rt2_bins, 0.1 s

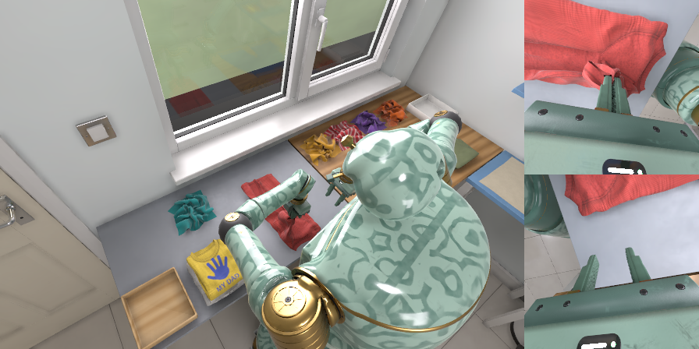R 257 -298 99, 4 24 -97, 99 -17 0, 45. L 319 -121 93, 0 0 -100, -99 17 0, 3. Base. Camera 36 374 1049, 42 -45 -79, -69 -72 5

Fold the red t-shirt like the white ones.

0 128 128 128 128 128 128 151 127 123 122 130 127 128 250 128 128 128
